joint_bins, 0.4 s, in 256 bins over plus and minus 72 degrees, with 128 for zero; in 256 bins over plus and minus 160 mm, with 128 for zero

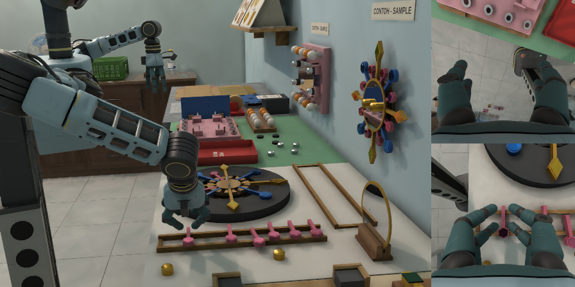R joints 55 124 -84 120 -46 58 172, 264 -412 62, 15 52 -84, 96 -28 0, 17, tips 19 -17 131, 19 17 131, -19 16 131, -19 -16 131. L joints 154 83 -134 112 103 -106 118, 382 394 227, 0 0 -100, 0 -100 0, 112, tips 19 66 131, 19 -66 131, -19 -66 131, -19 66 131. Torso joints 710. Base. Camera 53 -1240 488, 31 90 -29, 94 -34 -4

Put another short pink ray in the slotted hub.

128 128 128 129 128 128 129 39 128 128 128 128 128 128 128 128 128 128 128 128 128 128 128 128 128 128 128 255 128 128 128 128 128 128 128 128 128 128 128 128 128 128 128 128
